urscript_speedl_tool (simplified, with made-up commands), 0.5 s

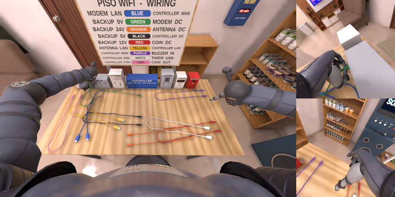R 421 457 329, -3 94 34, 100 0 10, 72, tips 15 -12 123, 15 106 124, 6 43 74, -10 40 66, -21 39 60. L -454 585 527, -1 99 17, 100 0 3, 0, tips 16 -36 106, 18 -56 109, 6 -45 62, -10 -43 56, -22 -42 51. Base. Head 0 54. Camera 622, 0 81 59, 100 0 0

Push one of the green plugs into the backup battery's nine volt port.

right: speedl(in_tool([0.000, 0.000, 0.000, 0.00, 0.00, 0.00]), a=5)
right: rq_move(65)
right: set_thumb([0.000, 0.000, 0.000])
right: set_index([0.000, 0.000, 0.000])
right: set_middle([0.000, 0.000, 0.000])
right: set_ring([0.000, 0.000, 0.000])
right: set_little([0.000, 0.000, 0.000])
left: speedl(in_tool([0.007, 0.000, 0.002, 0.00, 0.00, 0.00]), a=5)
left: rq_move(255)
left: set_thumb([0.000, 0.000, 0.000])
left: set_index([0.000, 0.000, 0.000])
left: set_middle([0.000, 0.000, 0.000])
left: set_ring([0.000, 0.000, 0.000])
left: set_little([0.000, 0.000, 0.000])
set_base([0.000, 0.000, 0.000])
set_head([0.00, 0.00])
